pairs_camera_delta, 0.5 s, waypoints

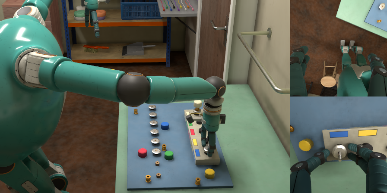R 219 177 1364, 0 87 48, -3 -48 87, 39, tips 0 -29 146, 12 28 147, -12 28 147. L -222 -291 1690, 0 87 49, 33 46 -82, 126, tips 0 75 145, 12 -74 147, -12 -74 147. Base. Camera 880, 0 -87 -49

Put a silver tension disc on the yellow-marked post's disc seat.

R: position x=-40 y=-22 z=-1 rotation rx=+0.0 ry=-0.2 rz=-0.1 grip=-2 thumb thumb_x=+0 thumb_y=+3 thumb_z=-1 index index_x=+0 index_y=-2 index_z=+0 middle middle_x=+0 middle_y=-1 middle_z=-1 | L: position x=-1 y=+0 z=+0 | base forward=-1 left=+0 turn_left=+0.0
